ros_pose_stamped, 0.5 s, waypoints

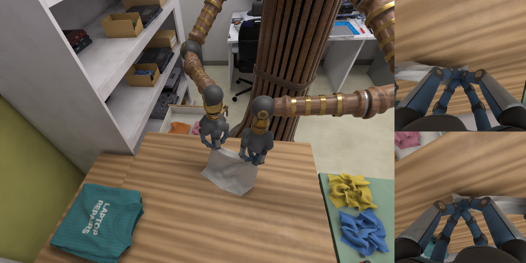R 619 104 942, 6 3 -100, 50 87 5, 0, tips 0 -7 177, 16 1 175, 0 13 172, -11 5 177. L 559 285 944, 6 3 -100, -90 44 -5, 2, tips 0 8 178, 13 -1 177, 1 -14 174, -14 -3 178. Base. Camera 1010 542 1699, -38 -55 -74, -74 66 -11
right_pose: {position: {x: 0.6191, y: 0.1036, z: 0.9416}, orientation: {x: 0.259, y: 0.965, z: 0.020, w: 0.024}}
right_gripper: {position: 0.0004}
right_thumb: {thumb_x: 0.0000, thumb_y: -0.0071, thumb_z: 0.1769}
right_index: {index_x: 0.0155, index_y: 0.0005, index_z: 0.1748}
right_middle: {middle_x: 0.0004, middle_y: 0.0129, middle_z: 0.1725}
right_ring: {ring_x: -0.0111, ring_y: 0.0052, ring_z: 0.1771}
left_pose: {position: {x: 0.5590, y: 0.2852, z: 0.9437}, orientation: {x: -0.528, y: 0.848, z: -0.005, w: 0.035}}
left_gripper: {position: 0.0024}
left_thumb: {thumb_x: 0.0000, thumb_y: 0.0082, thumb_z: 0.1780}
left_index: {index_x: 0.0128, index_y: -0.0008, index_z: 0.1765}
left_middle: {middle_x: 0.0005, middle_y: -0.0138, middle_z: 0.1736}
left_ring: {ring_x: -0.0140, ring_y: -0.0034, ring_z: 0.1777}
base: {forward: 0.0000, left: 0.0000, turn_left: 0.000}

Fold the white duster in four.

right_pose: {position: {x: 0.6270, y: 0.1395, z: 0.9979}, orientation: {x: 0.226, y: 0.972, z: 0.037, w: 0.045}}
right_gripper: {position: 0.0000}
right_thumb: {thumb_x: 0.0000, thumb_y: 0.0182, thumb_z: 0.1582}
right_index: {index_x: -0.0154, index_y: 0.0004, index_z: 0.1518}
right_middle: {middle_x: 0.0004, middle_y: -0.0125, middle_z: 0.1536}
right_ring: {ring_x: 0.0258, ring_y: 0.0001, ring_z: 0.1482}
left_pose: {position: {x: 0.5575, y: 0.3167, z: 0.9985}, orientation: {x: -0.549, y: 0.834, z: -0.011, w: 0.058}}
left_gripper: {position: 0.0000}
left_thumb: {thumb_x: 0.0000, thumb_y: -0.0188, thumb_z: 0.1581}
left_index: {index_x: -0.0222, index_y: 0.0002, index_z: 0.1499}
left_middle: {middle_x: 0.0000, middle_y: 0.0143, middle_z: 0.1526}
left_ring: {ring_x: 0.0252, ring_y: -0.0001, ring_z: 0.1483}
